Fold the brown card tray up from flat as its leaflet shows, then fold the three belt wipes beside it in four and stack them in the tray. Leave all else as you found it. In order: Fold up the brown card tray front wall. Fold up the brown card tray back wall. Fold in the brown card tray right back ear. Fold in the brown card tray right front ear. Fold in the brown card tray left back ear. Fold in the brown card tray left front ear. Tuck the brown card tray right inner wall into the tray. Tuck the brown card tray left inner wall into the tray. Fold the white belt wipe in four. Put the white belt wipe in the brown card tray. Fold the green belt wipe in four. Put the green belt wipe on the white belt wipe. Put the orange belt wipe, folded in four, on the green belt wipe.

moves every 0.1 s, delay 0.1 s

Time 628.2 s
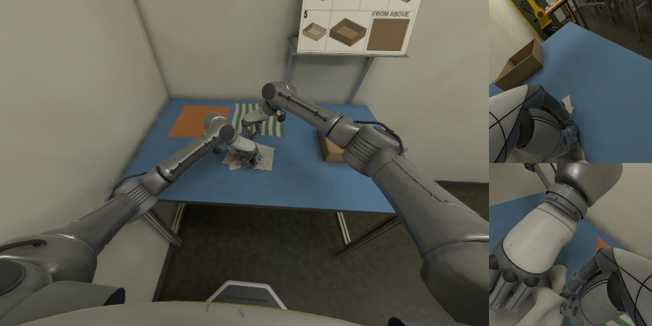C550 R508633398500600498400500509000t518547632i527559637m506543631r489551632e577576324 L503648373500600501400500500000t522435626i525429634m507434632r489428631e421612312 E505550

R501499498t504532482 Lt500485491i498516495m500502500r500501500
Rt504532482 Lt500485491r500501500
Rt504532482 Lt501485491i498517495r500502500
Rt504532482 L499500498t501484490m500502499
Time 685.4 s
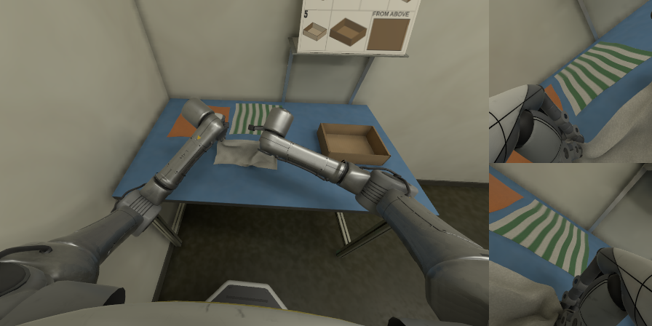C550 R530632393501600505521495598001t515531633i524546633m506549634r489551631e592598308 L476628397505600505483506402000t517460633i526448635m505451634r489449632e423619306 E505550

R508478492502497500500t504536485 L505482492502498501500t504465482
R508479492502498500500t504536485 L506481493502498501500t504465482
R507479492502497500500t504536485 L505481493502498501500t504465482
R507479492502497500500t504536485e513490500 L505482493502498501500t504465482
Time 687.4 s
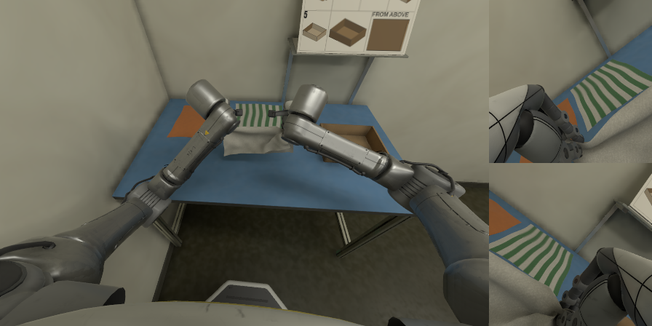C550 R539607385501599514509486599000t515531633i524547633m506549634r489551631e606590306 L482607389501599514491514401000t517460633i526448635m505451634r489449632e430616311 E505550

Rt504536485 Lt504465482
Rt504536485 Lt504465482
Rt504536485 Lt504465482
Rt504536485 Lt504465482
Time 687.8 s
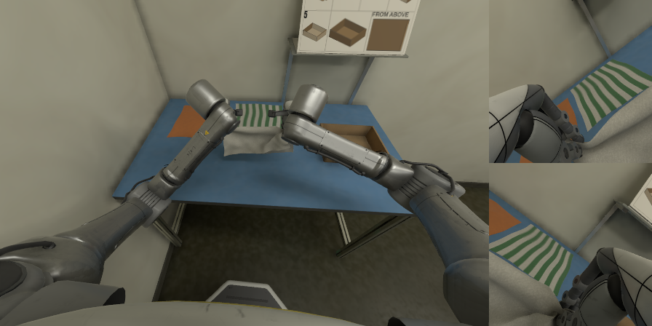C550 R539607385501599514509486599000t515531633i524547633m506549634r489551631e606590306 L482607389501599514491514401000t517460633i526448635m505451634r489449632e430616311 E505550

Rt504536485 Lt504465482
Rt504536485 Lt504465482
R500502499t504536485 L499501500t504465482
R500506499t504536485 L499506500t504465482
R500511499500501500500t504536485 L499511499t504465482
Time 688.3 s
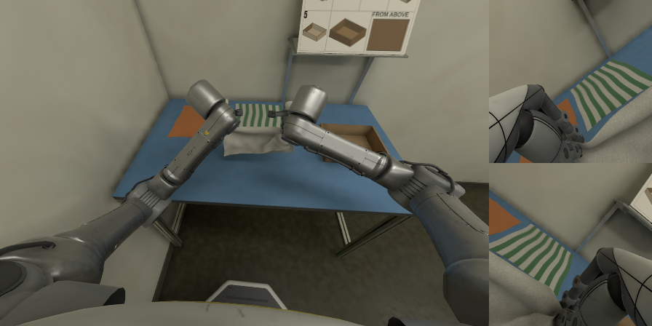C550 R539608385501599514509486599000t515531633i524547633m506549634r489551631e606591305 L482608390501599514491514401000t517460633i526448635m505451634r489449632e429616310 E505550

R500516499501502500500t504536485 L498516499t504465482
R500519499501502500500t504536485 L498519500t504465482
R501520500500502500500t504536485e499508496 L498520501t504465482
R501520501500502500500t504536485e499506497 L498520501t504465482
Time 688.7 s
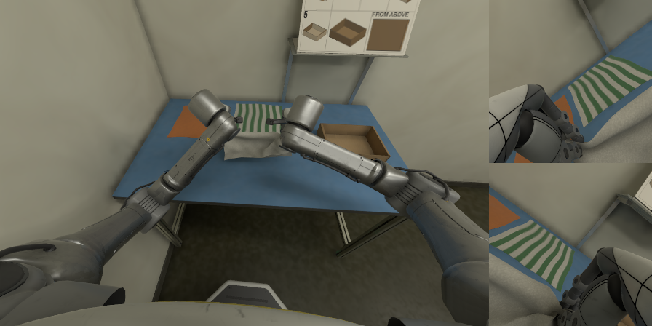C550 R539616385501599514512486598000t515531633i524547633m506549634r489551631e605595303 L482616390501599514491514401000t517460633i526448635m505451634r489449632e428619307 E505550

R501520502500502500500t504536485 L499520502t504465482
R501520503t504536485 L499519503t504465482
R501519504499501500500t504536485 L499519505t504465482
R501518506t504536485 L499519507499500501500t504465482
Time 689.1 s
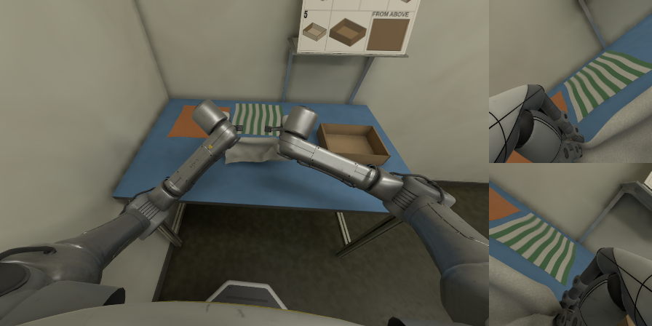C550 R539624387502599513514487598001t515531633i524547633m506549634r489551631e604598302 L482624392501599513491514401000t517460633i526448635m505451634r489449632e428622304 E505550

R501517508499500500500t504536485 L499518508t504465482
R501518509t504536485 L499517509499500500500t504465482e499499501
R501518509499500500500t504536485 L499517509t504465482e499498502
R501517509t504536485 L500517510499500500500t504465482
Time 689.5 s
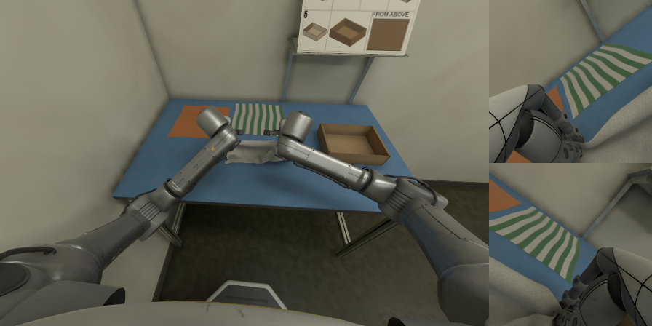C550 R539632391501599511514489598001t515531633i524547633m506549634r489551631e602600302 L482632396501599511491511401000t517460633i526448635m505451634r489449632e428622304 E505550

R501516510499500500500t504536485 L500517511t504465482
R502516511t504536485 L500515511499500500500t504465482
R502515512499500500500t504536485 L500514512t504465482
R502514513499500500500t504536485 L500514514499500500500t504465482
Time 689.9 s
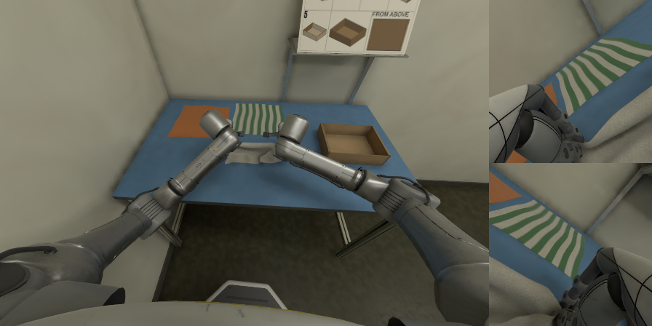C550 R540639396501600509514490599001t515531633i524547633m506549634r489551631e599601303 L483639401501600509491509401000t517460633i526448635m505451634r489449632e430621305 E505550

R501513514499500500500t504536485 L500514514t504465482
R501512515499500501500t504536485 L500512515499500500500t504465482
R502511515498500501500t504536485 L500511515499500500500t504465482
R502509514t504536485e490494509 L499510514498500500500t504465482
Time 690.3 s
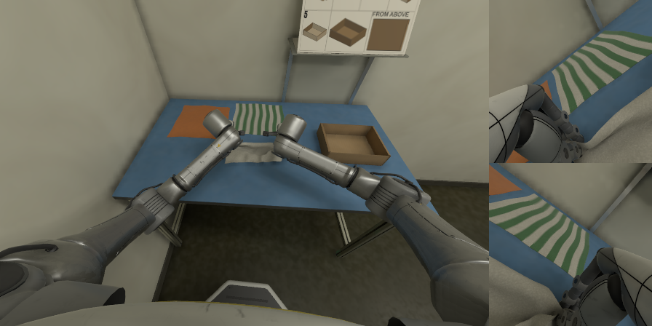C550 R541644402500600506514494599001t515531633i524547633m506549634r489551631e594600305 L484644407501600507491507401000t517460633i526448635m505451634r489449632e432619308 E505550

R501506511499500500500t504536485 L499506511t504465482
R501503507t504536485 L499503507t504465482
Rt504536485 L499502503t504465482
Rt504536485 Lt504465482
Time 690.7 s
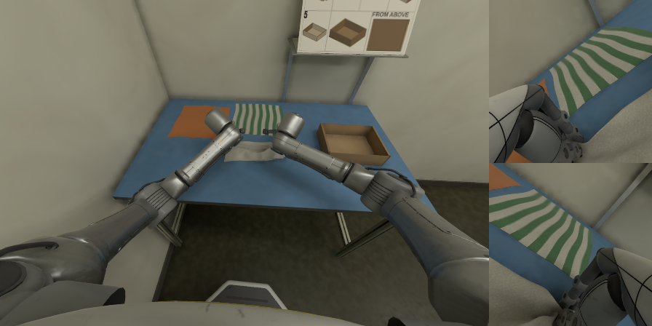C550 R541647406500600505514495599001t515531633i524547633m506549634r489551631e593599307 L484646411501600505491505401000t517460633i526448635m505451634r489449632e434617310 E505550

Rt504536485 L499500499500500501500t504465482
Rt504536485 Lt504465482
Rt504536485 Lt504465482
Rt504536485 Lt504465482
Rt504536485 Lt504465482
Rt503533487i496487493m499493495r500503500 Lt504465482
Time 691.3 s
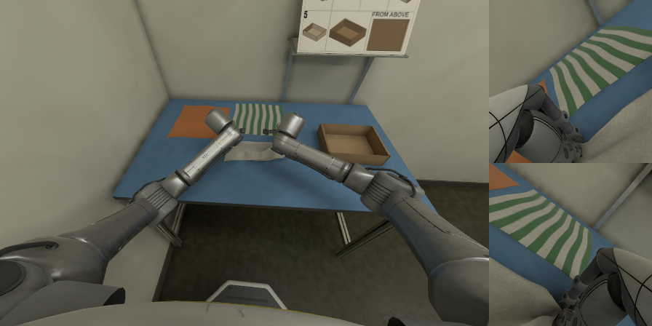C550 R541647406500600506514494599001t515531633i524547633m506549634r489551631e593599307 L484646411500600505491505401000t517460633i526448635m505451634r489449632e434617310 E505550

Rt501517495i500506501m500509500r500509501 L499501499t504465482
Rt498493500i502529503m501526502r500528502 Lt504465482
Rt497481502i501537502m501529502r500529500 Lt504465482
Rt496476502i500531500m501527500r500520499 Lt504466482
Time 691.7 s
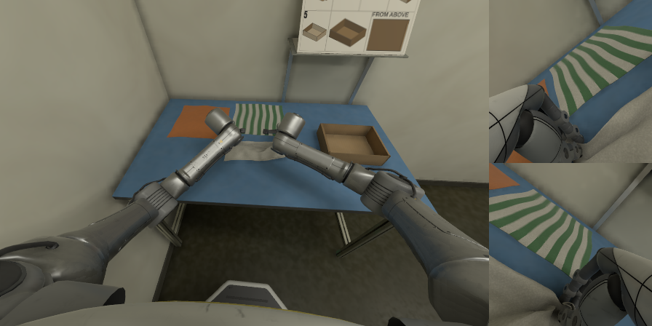C550 R541647406500600506514494599029t515527633i525573636m506573636r489576633e593599307 L484646411500600505491505401000t517460633i526448635m505451634r489449632e434617310 E505550

Rt498487501i499514499m500514499r500510498 Lt504466482
Rt499495499i500503499r500506499 Lt504466482
Lt504466483
Lt504466483
